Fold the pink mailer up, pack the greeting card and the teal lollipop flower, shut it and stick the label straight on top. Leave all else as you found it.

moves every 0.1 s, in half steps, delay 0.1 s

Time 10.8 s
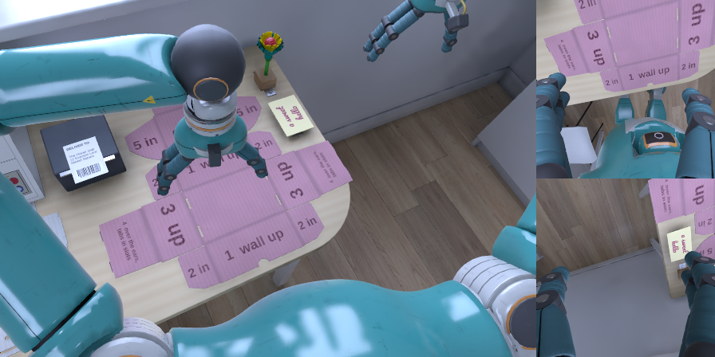C562 R576622383500600500402500482126t500425646i512574647m488574647e628583332 L493633319500600499598500518126t500575645i512426647m488426647e422589303

hold
R500492500e502508508 L500494500e502516512
R500478498e503516516 L500480498e507536534
R500466500e501514522 L500466500e514538544
R500462500e497510522 L500462502e519530537
R500472502e495512520 L500472500e519528531
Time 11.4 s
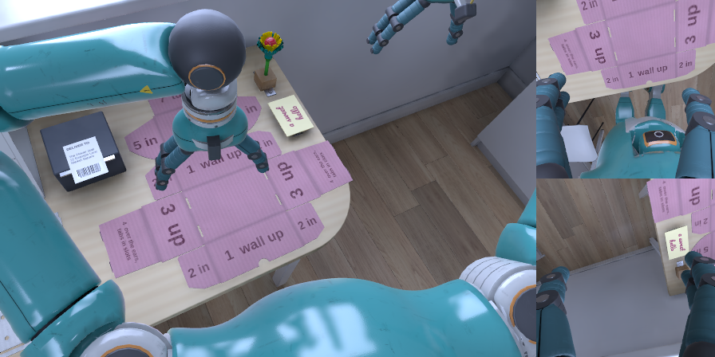C562 R576616383499600501402499482126t500425646i512574647m488574647e628586335 L493628319500600499598500518126t500575645i512426647m488426647e423594309

Re493520516 L500490500e517534529
L500500502e513528518
R500502500 Le504510506
hold
hold
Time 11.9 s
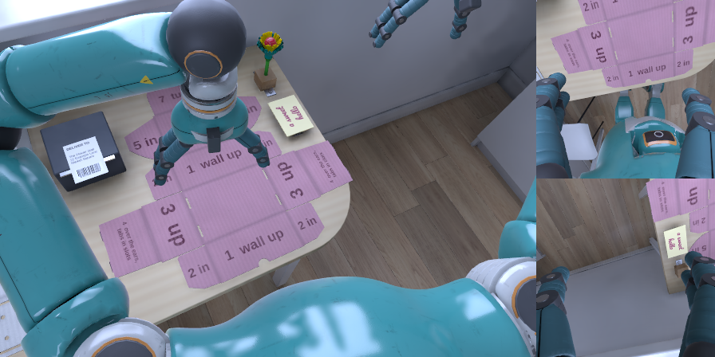C562 R576614383500600500402500482126t500425646i512574647m488574647e626589338 L493626320500600499598500518126t500575645i512426647m488426647e427601315

hold
B492499508
B478498522
B463496537
B452494547
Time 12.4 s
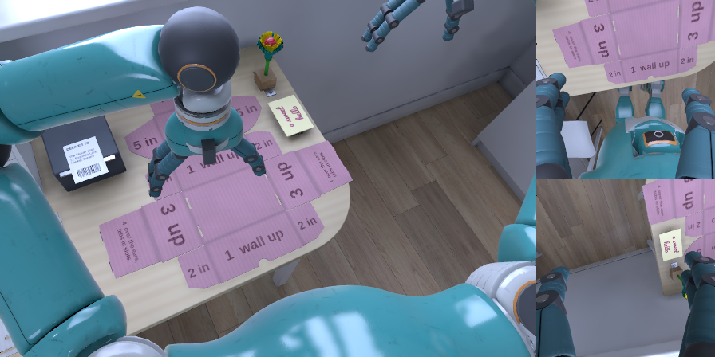C562 R572614380500600500402500478126t500425646i512574647m488574647e625589337 L491626313500600499597501522126t500575645i512426647m488426647e426600308

B447493552
B449493550
B457495543
B470497531
B486498515
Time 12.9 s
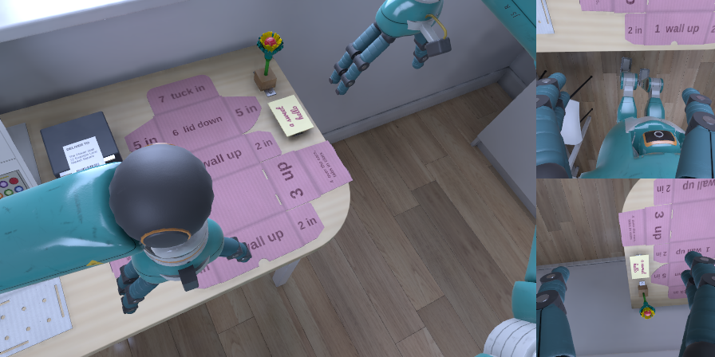C562 R555613358500600500408500461126t500425646i512574647m488574647e614589326 L488625278500600499592500539126t500575645i512426647m488426647e424600262

hold
hold
hold
hold
hold
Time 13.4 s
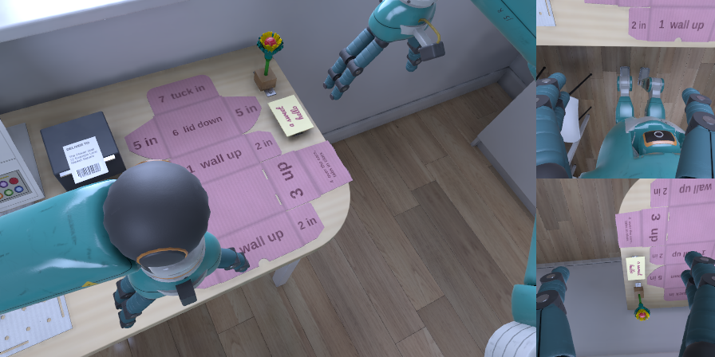C562 R554614358500600500408500460126t500425646i512574647m488574647e613589325 L488626276500600499591500540126t500575645i512426647m488426647e424600256

hold
hold
hold
hold
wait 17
R500502500500498500500
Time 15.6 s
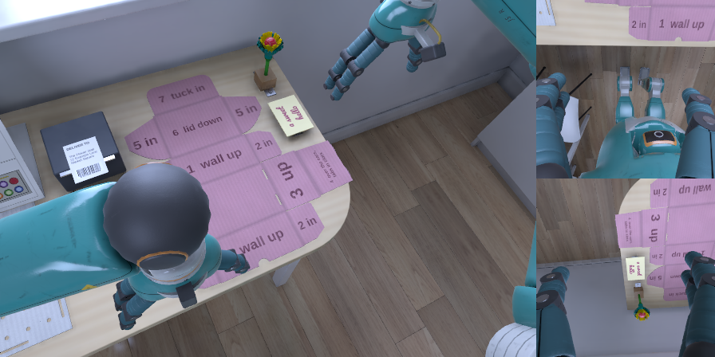C562 R554614357500600500408500460126t500425646i512574647m488574647e613589325 L488626276500600499591500540126t500575645i512426647m488426647e424600256

R498504500500492500500
R498506500502486500500
R498510500502480498500
R496512500502474498500
R494516500502466500500
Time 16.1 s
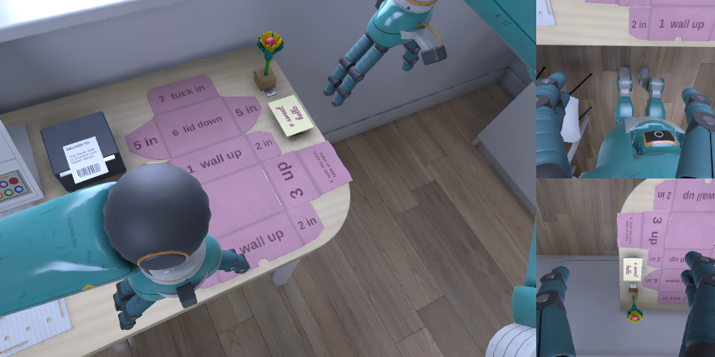C562 R554615357500600501414501449126t500425646i512574647m488574647e613589325 L488625276500600499591501540126t500575645i512426647m488426647e424600256

R494520500502460498500
R496522498502456498500
R494524498502452498500
R494526498502446496500
R492528498502440496500
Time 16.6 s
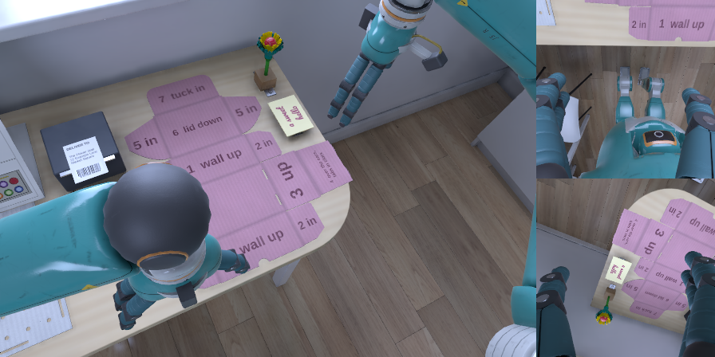C562 R552621357501600504442504419126t500425646i512574647m488574647e614592326 L488625276500600499591500540126t500575645i512426647m488426647e424600256

R492530496502436496500
R492532496504434496500
R492532494504432496500
R492532494502428496500
R492534494502426494500
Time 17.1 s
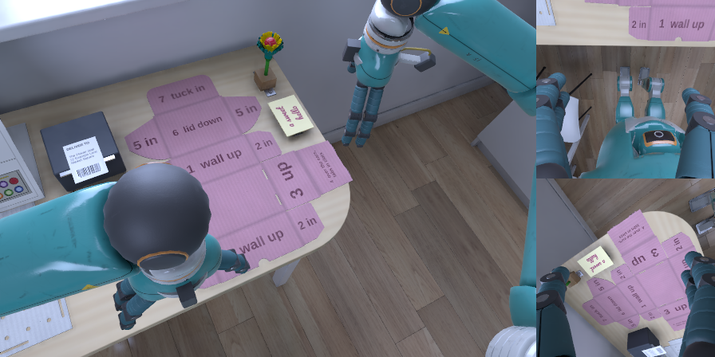C562 R550630356502600508500508400126t500425646i512574647m488574647e614597327 L488625276500600499591500540126t500575645i512426647m488426647e424600256

R492534492502426494500
R492534490502424494500
R492532490502424494500
R492532490502424492500
R494532488502426492500
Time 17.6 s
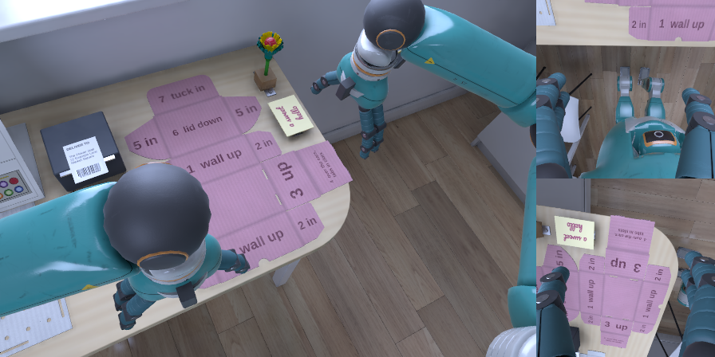C562 R547639354502599511566507425126t500425646i512574647m488574647e616601328 L488625276500600499591500540126t500575645i512426647m488426647e424600256

R492530488502428494500
R494528488502432494500
R494528488502434494500
R496526488502436494500
R496524488502442494500
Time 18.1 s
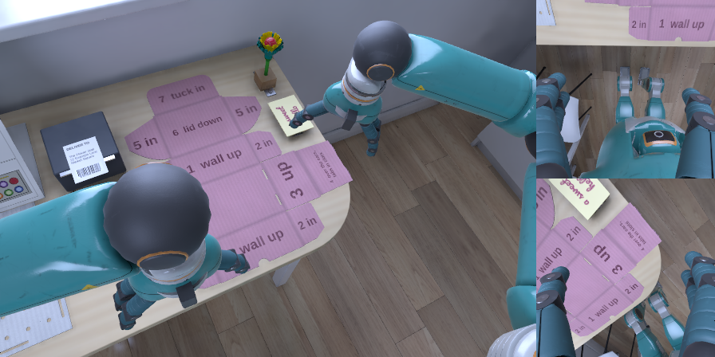C562 R545647351500599514598503481126t500425646i512574647m488574647e617606328 L488626276500600499591500540126t500575645i512426647m488426647e424600256

R496522488502448494500
R496518488502450496500
R496516490502456496500
R496514492502464496500
R496512492502470498500
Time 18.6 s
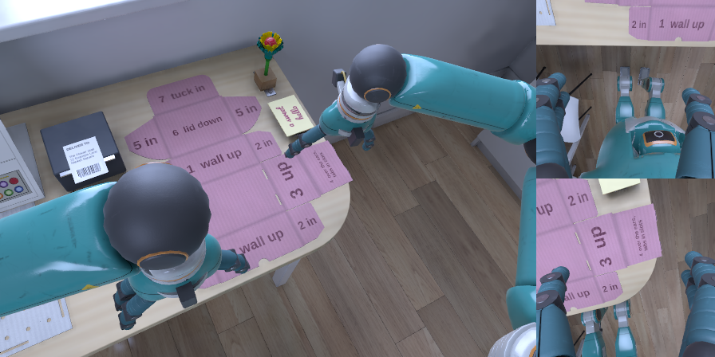C562 R544652348498599515596498527126t500425646i512574647m488574647e618609328 L488625276500600499591501540126t500575645i512426647m488426647e424600256

R498510494502476498500
R500506496500482498500
R500504496500488498500
hold
hold
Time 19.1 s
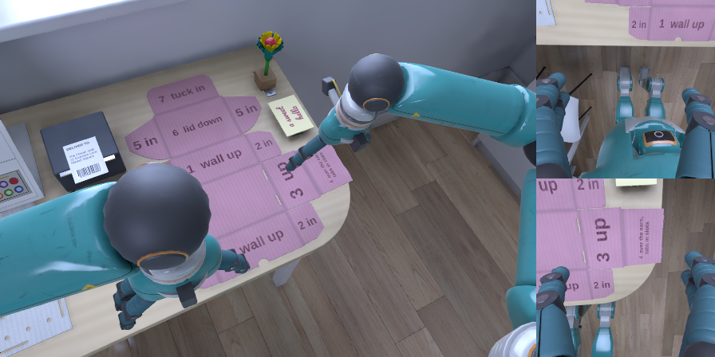C562 R544654346497599516590496544126t500425646i512574647m488574647e619610328 L488626276500600499591501540126t500575645i512426647m488426647e424600256

L498506506t500499500i500501500m500501500
L485538537502498498500t500491500i500509500m500509500e483500479
L473572569502498496500t500488500i500512500m500512500e471494461
L465586585502496496500t500489500i500511500m500511500e477492467
L463588589504496496500t500491500i500511500m500511500e485512485
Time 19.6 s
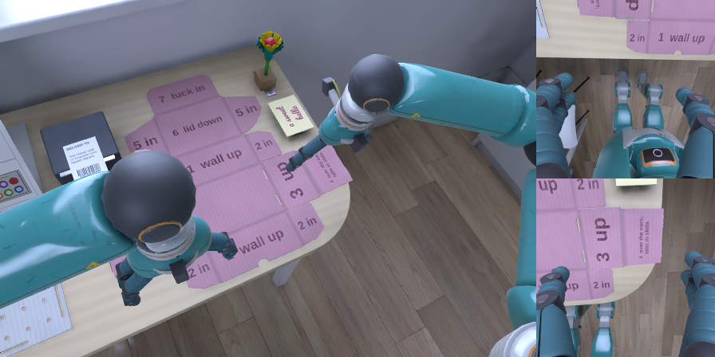C562 R544654346497599516590496544126t500425646i512574647m488574647e619610328 L484636286502600499591499542113t500566646i512436647m488436647e421600252

L463588589506496496500t500493500i500511500m500511500e492540502
L467584581504498496500t500494500i500511500m500511500e498548510
L480554551t500494500i500511500m500511500
L493518518t500494499i500511497m500511497
Lt500493499i500511493m500511493
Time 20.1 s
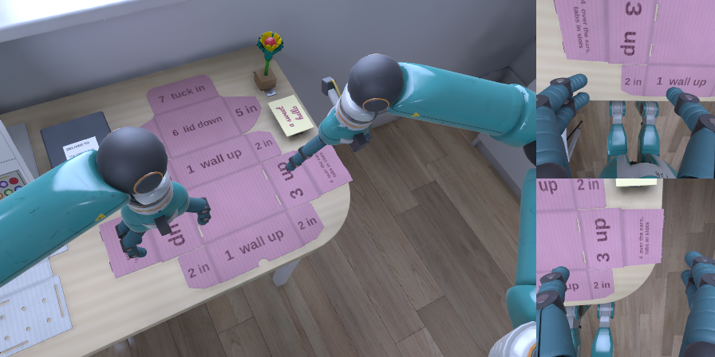C562 R544654347497599516590496544126t500425646i512574647m488574647e619609328 L476655304505600501590495543087t500555646i512451647m488451647e420607252

R500500500 L500498500502498500500t500492500i500512488m500512488
Lt500491498i500512486m500512486
Lt500491495i500504493m500504493
Lt500491492i500504495m500504495
Lt500490488i500502498m500502498
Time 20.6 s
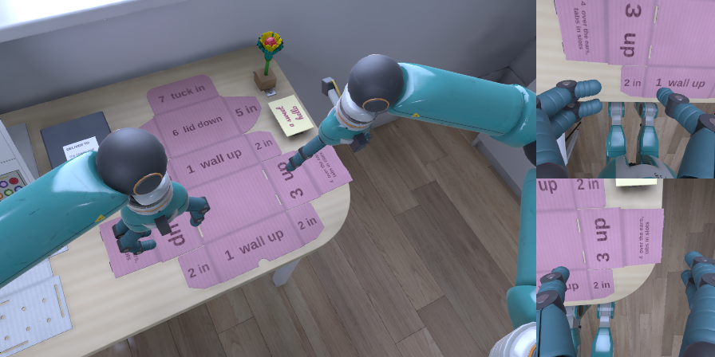C562 R544654347497599516590496544126t500425646i512574647m488574647e619610328 L476655304505600502590495544058t500543643i512467633m488467633e420607252

R500502500t500501500i500499500m500499500 L500502500t500488491i500501499m500501499
R498532502t500510500i500490500m500490500 L508522494t500500501i500500499m500500499
R494576504t500512500i500488500m500488500 L517550485t500501499i500501499m500501499
R494592504t500511500i500489500m500489500 L523568479t500500496
R496582504500500502500t500508499i500490499m500490499 L525572479t500496494
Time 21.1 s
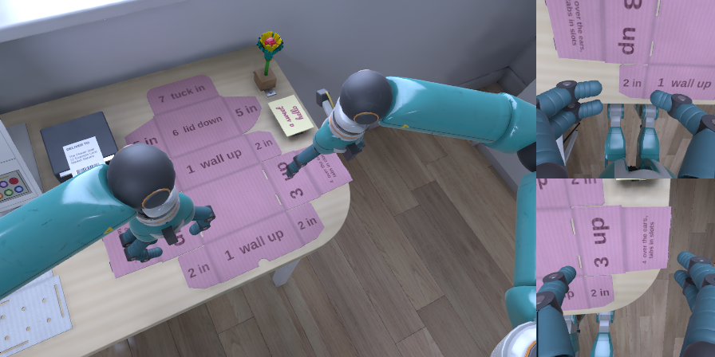C562 R543665347497599516590496544112t500435646i512563647m488563647e619613328 L479662302504600502590495544049t500535635i512469631m488469631e420610252

R498564502t500507500i500496500m500496500 L523570479t500495498i500505499m500505499
R500548500t500506500i500496500m500496500 L519566481t500502501i500501500m500501500
R498536500t500499501i500496500m500496500 L515560485t500498500i500502500m500502500
R498530500t500495500i500500499m500500499 L512552492t500500498i500498500m500498500
R500520500t500501500i500499500m500499500 L506546496
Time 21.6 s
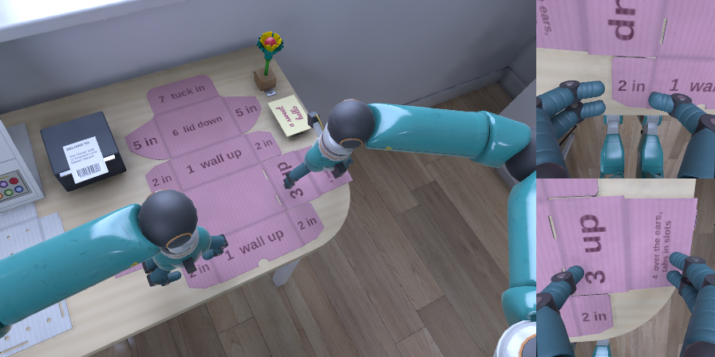C562 R542679348496599516590496544097t500441646i512555647m488555647e619621328 L484680297504600502590495544043t500532631i512471630m488471630e420620253

Rt500512501i500492501m500492501 L502540498e498514498
R500502500t500502499i500499500m500499500 L500526498
Rt500505500i500496500m500496500 L500510500
Rt500497499i500503500m500503500
Ri500503500m500503500
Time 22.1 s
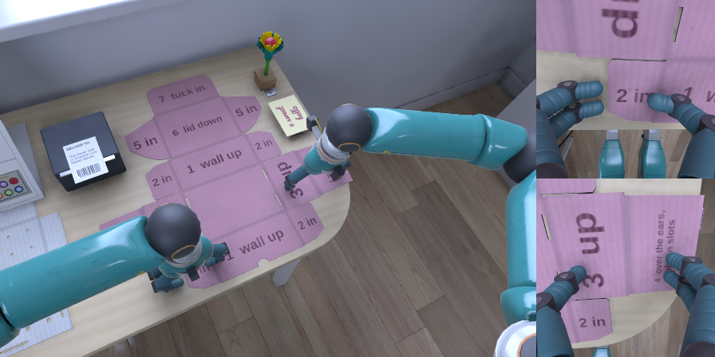C562 R542681348496599516590496544090t500446646i512552647m488552647e619622328 L484687296504600502590495544044t500531629i512470630m488470630e420624253

hold
R500504500
R500508500
R500512500
R500516500
R500522500
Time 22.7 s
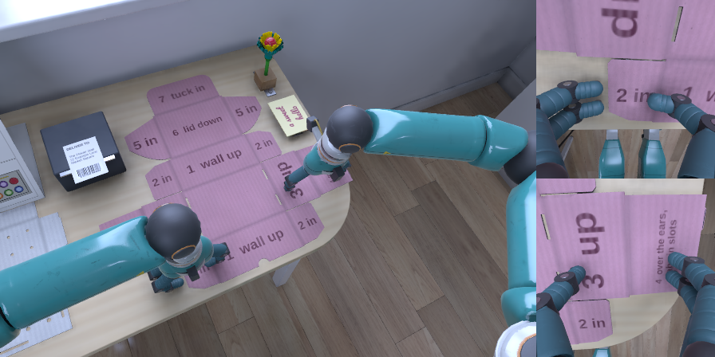C562 R542682347495599516590497544093t500445645i512555647m488555647e619623328 L485687296504600502590495544044t500531629i512470630m488470630e420624253

R502526500
Rt500498500
Rm500499500
R502526500
Rt500497501
hold
R502528500m500498501 L500504502
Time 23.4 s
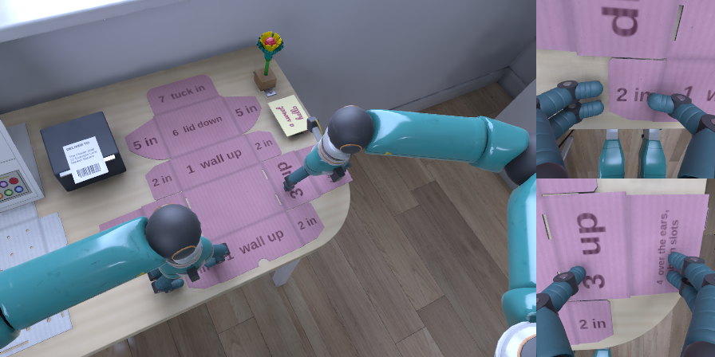C562 R542682347494599516590499544093t500445645i512555647m488556646e620623328 L485687296504600502590495544044t500531629i512470630m488470630e420624253

R502532500 L500508502
Rt500496500 L500510504
L498510504
L498502502i500500501m500500501
Rm500497502
Rt500496501 L500502504
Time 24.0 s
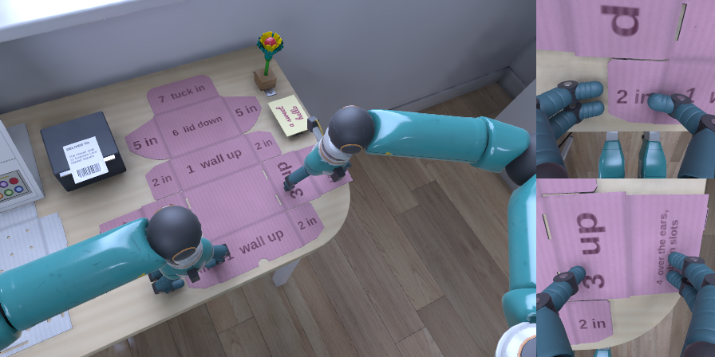C562 R542682347494599516590499544094t500445645i512555647m488556646e620623328 L485688296504600502590495544044t500531629i512470630m488470630e421624253

hold
Lm500500501
Rt500495501
Rt500495500
L498504504500500498500
hold
Rt500495500 L502504506
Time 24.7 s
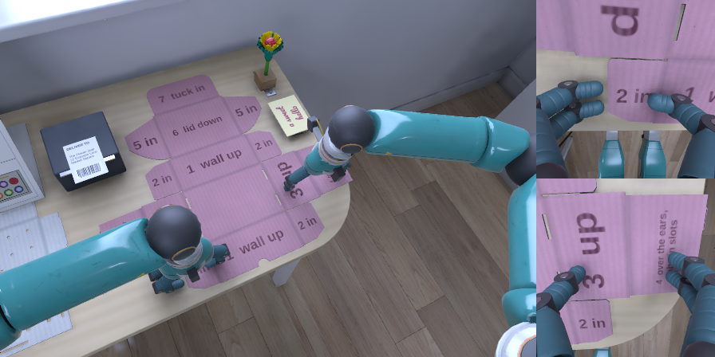C562 R542682347494599516590498544094t500445646i512555647m488555647e620623328 L485688296505600502590495544044t500531629i512470631m488470630e420624253

L504504508
L506504508
Rt500494500 L508504508
L508504508m500499501
L508504506
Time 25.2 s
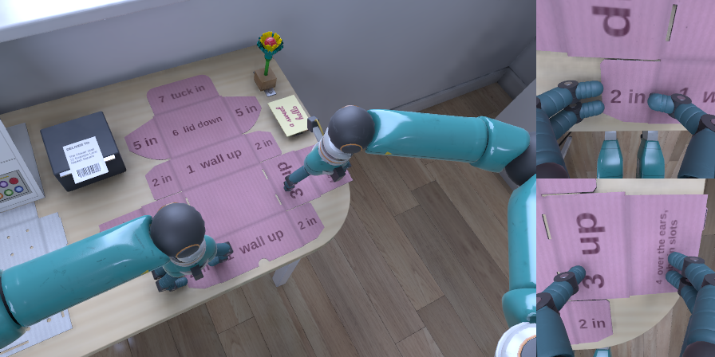C562 R542682347494599516590498544094t500444646i512555647m488555647e620623328 L486688297505600502590495544045t500531629i512470631m488470631e421625254

R500534500 L508504508
Rm500497501 L498502502
Rm500497500 L496504502i500503500m500503500
Lm500503500
hold
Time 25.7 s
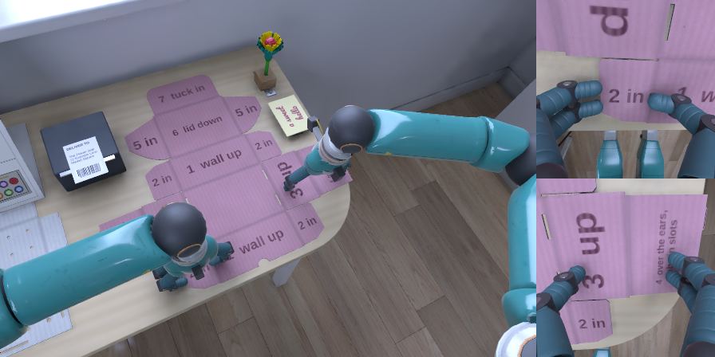C562 R542682348494599516590498544094t500444646i512555647m488555647e620623328 L486687297505600502590495544045t500531629i512469631m488469631e422625255

hold
Li500502499
Rt500494499 L500506504m500503500
hold
L502504504
Rt500494500m500497502 L502502506
L502496506
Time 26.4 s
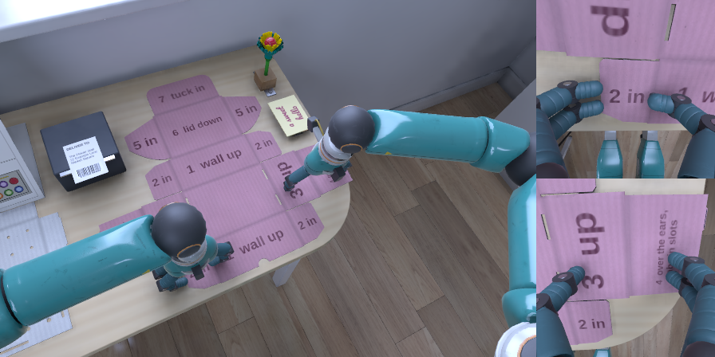C562 R542682348494599516590498544094t500444645i512555647m488555646e620623328 L486688297505600502590495544045t500531629i512470631m488469631e422625255

L504488506m500503500
L506480506i500503499
L508474508m500504499
Rt500493500 L512470510
L521470513m500504498
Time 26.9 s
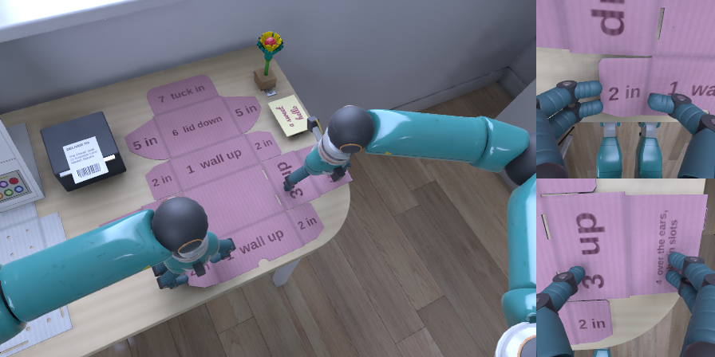C562 R542682348494599516590498544094t500444645i512555647m488555647e620623328 L487683298505600502590495544046t500531629i512469631m488469632e422623255

L525470515i500504499m500505498
L531474517
L535480519
L537488521i500504500m500506499
L535494519
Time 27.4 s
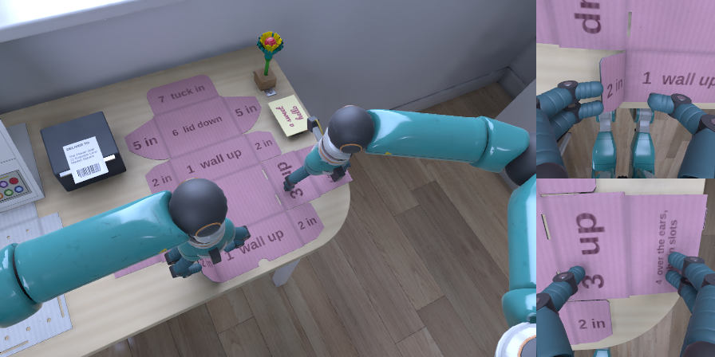C562 R542682348494599516590498544094t500444645i512555647m488555647e620623328 L494675301504600502590495544044t500531629i512471629m488470629e427619261

L518492511
L500486502i500499502m500501501
Rt500493500m500498501 L494488500i500498501m500498501
L496496502i500497500m500496501
Li500498500
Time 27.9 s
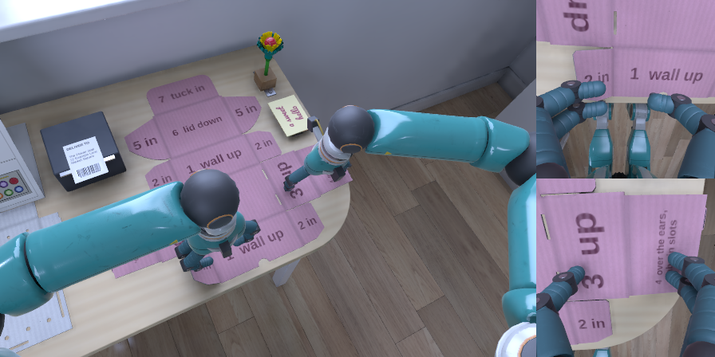C562 R542682348494599516590498544094t500444645i512555647m488555647e620623328 L497672302505600502590494544042t500531629i512472631m488473630e429618264

hold
Rt500493500
hold
L498502506
Rm500499501 L498504508
L498504506
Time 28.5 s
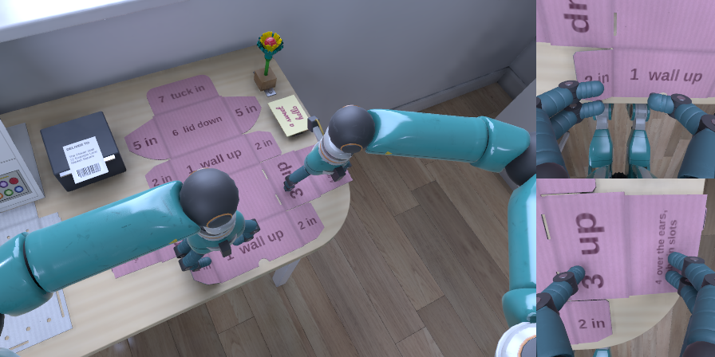C562 R542682348494599516590498544094t500444646i512555647m488555647e620623328 L497672303505600503590494544044t500531629i512471630m488470630e429618264

hold
hold
L480508493506502488500
Rt500493500 L461516483511502476500
L453526480515500469500
L457532484515500467500
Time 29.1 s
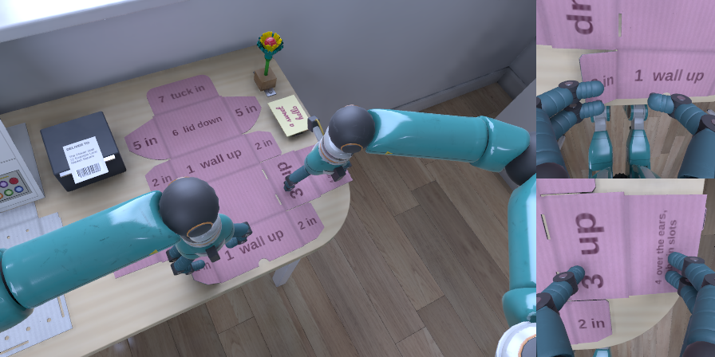C562 R542682348494599516590498544094t500444646i512555647m488555647e620623328 L493673301514599507589485543044t500531629i512471630m488470630e423620256

L474532493515500467500e451524414
Rm500499501 L494526502513500471500
L512516510
L525510515500500500500
Rt500493499 L533500519494500512500
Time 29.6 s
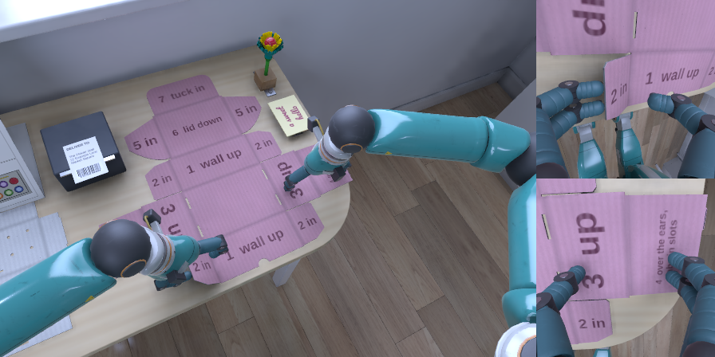C562 R542682348494599516590498544094t500444646i512555647m488555647e620623328 L489680299537591518582458540044t500531629i512471630m488470630e412627239

L535490521491500520500
L539488523487500527500
L543496524485500529500
L547508526485500529500
L545520526485500529500
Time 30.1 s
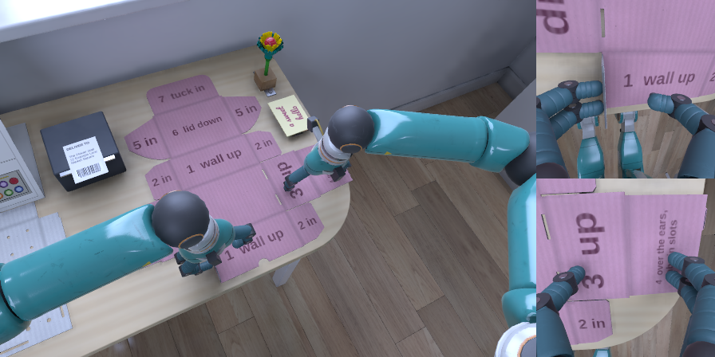C562 R542682348494599516590498544094t500444645i512555647m488555647e620623328 L499678304519598510588478542044t500531629i512470631m488470630e425624258

L539528523487498527500
L531534517489498520500
Rt500493500 L521534513493500514500
L514530509496500510500
L506520506
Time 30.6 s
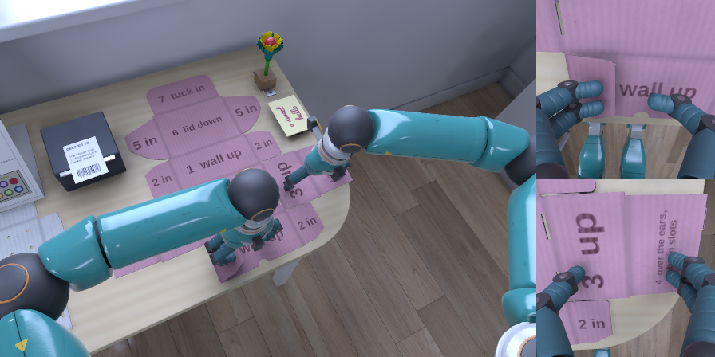C562 R542682348494599516590498544094t500444645i512555647m488555647e620623328 L508685308498600498590503544044t500531629i512470631m488470630e443624274

L500506504
L492488500502502494500m500501501
L484468495504502488500
Rm500500501 L466458487505500486500
Rm500500501 L447462486506500488500
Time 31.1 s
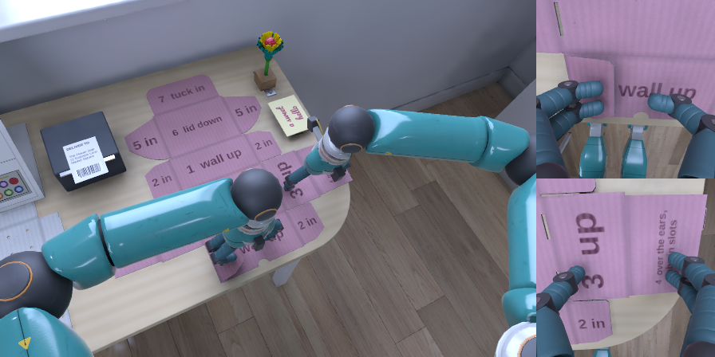C562 R542682348494599516590498544094t500444646i512555647m488555647e620623328 L507683308499600500590501543044t500531629i512470630m488470631e442624273

Rm500500501 L428470511502500492500
Rm500499500 L416478543e461480467
Rt500492499m500499500 L412490565e477484479
Rm500499500 L415500573500500500500
Rm500500501 L419510579
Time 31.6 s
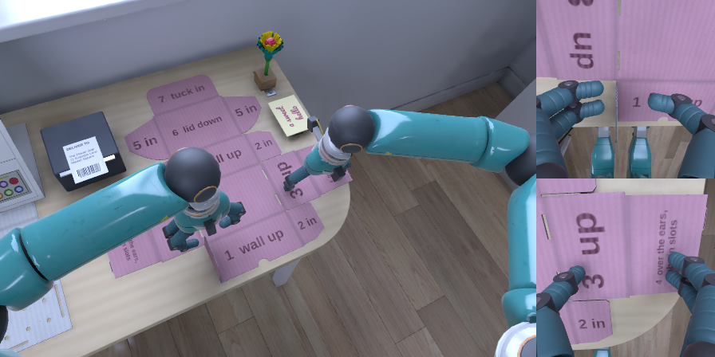C562 R542682348494599516590499544094t500444646i512555647m488555646e620623328 L488675313505600502590495543044t500532629i512470630m488470631e429619263

L423518583
L431522583
L439524578
L452526566
Rt500493500 L464530551
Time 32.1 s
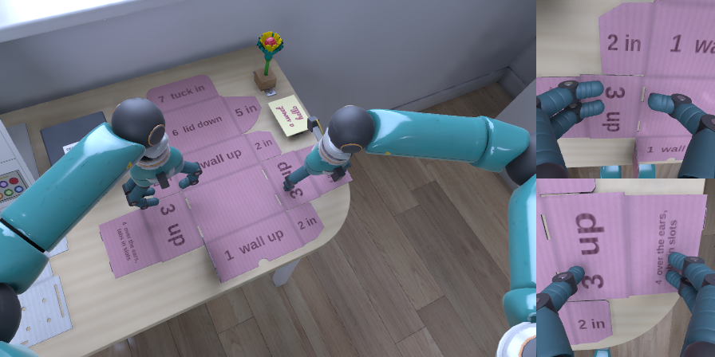C562 R542682348494599516590498544095t500443645i512555647m488555646e620623328 L468679334506600501590494544044t500531629i512470630m488470631e433621266

L477532533
L489532516
Rm500501501 L496520508
Rt500494500
hold
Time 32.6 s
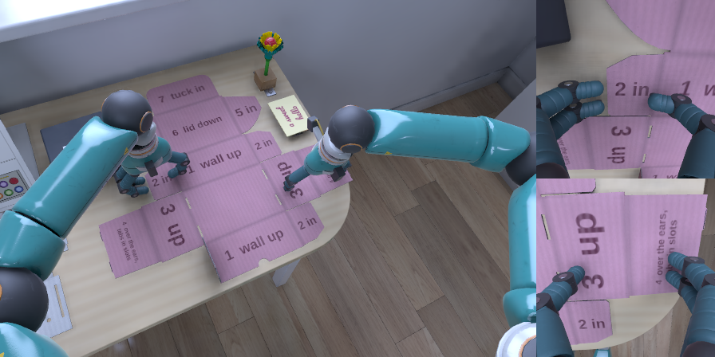C562 R542682348494599516590498544094t500444645i512555647m488555646e620623328 L463686341505600502590495543044t500531629i512470630m488470631e437624270

L500504502
hold
L498506502
L498510504
L498512504
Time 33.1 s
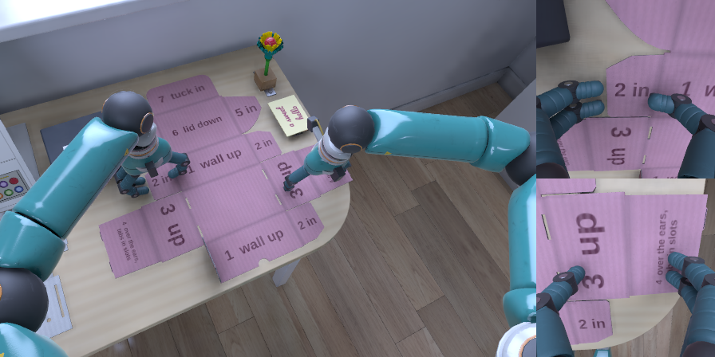C562 R542682348494599516590498544094t500444645i512555647m488555647e620623328 L463687341505600502590495543044t500531629i512470630m488470631e437624270

L500510502
L500510502
L498510504
L500502504
hold
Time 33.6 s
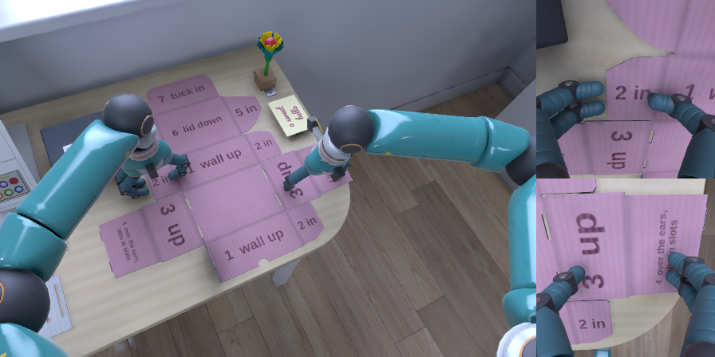C562 R542682348494599516590498544094t500444646i512555647m488555647e620623328 L463688341505600502590495543044t500531629i512471630m488471630e437625270

Rm500500501 Lm500499500
Rt500494500
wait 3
L498504502500498500500
hold
Rt500495500 L502504504500498500500
L506504506
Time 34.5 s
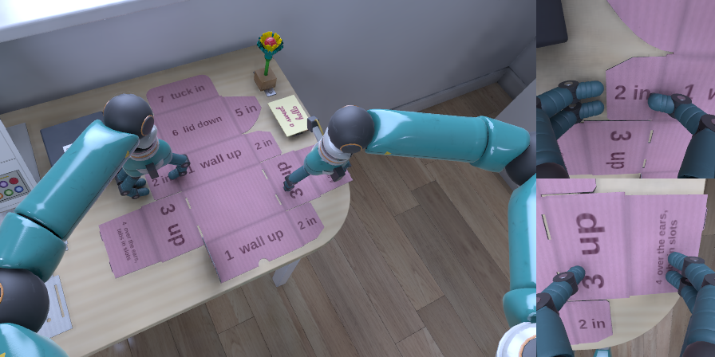C562 R542682348494599516590498544094t500444646i512555647m488555647e620623328 L463688341505600502590495544044t500531629i512470630m488470630e437625269

L508504508
L508504508i500499500
L506504508
L508504508m500501500
L498504502
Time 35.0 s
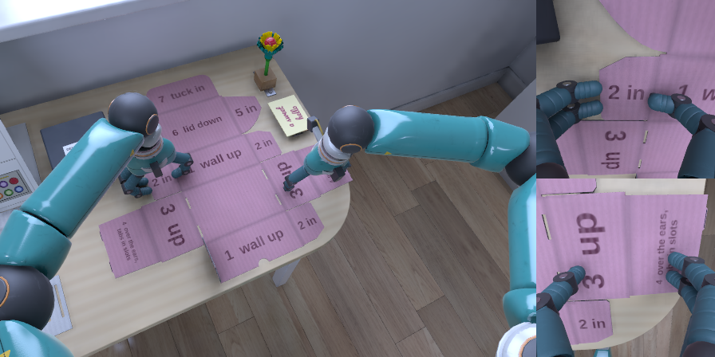C562 R542682348494599516590498544094t500444646i512555647m488555647e620623328 L464688342505600502589495545046t500531629i512469631m488468630e439625271

Li500503500m500504500
L498504502
R502534500t500495499
hold
Lm500503500
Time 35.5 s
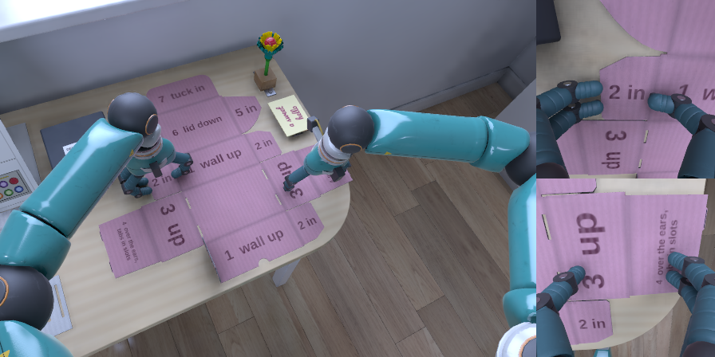C562 R542682348494599516590498544094t500444645i512555647m488555647e620623328 L464688342505600502589495545045t500531629i512470631m488469631e438625270

Rt500495500
L502504504
hold
Rt500495501 L504502506
L504498506i500502500
L504490506m500504500
L504482506
Rm500499500 L508476508i500503499m500505499
